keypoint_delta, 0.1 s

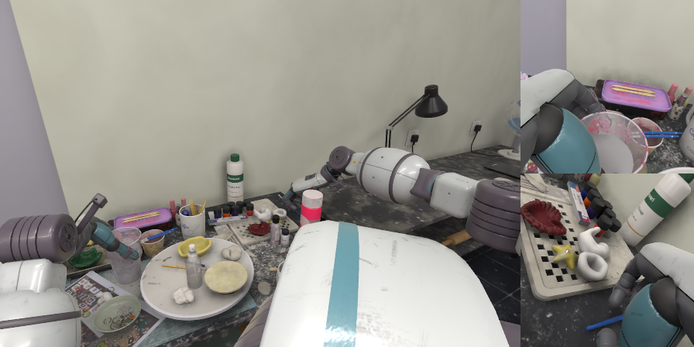R 160 534 903, -4 100 9, -94 -6 34, 17, tips 24 32 133, 25 85 135, 9 54 93. L -334 447 579, 43 77 47, 74 0 -67, 72, tips 22 -8 153, 30 -101 155, 6 -100 155. Camera 551, 1 39 92, 100 -2 0

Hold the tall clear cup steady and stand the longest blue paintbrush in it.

R500500500504500498496499502t500500500i500500500m499500500 L500493500489500510511500490t500491500i500505499m500503499
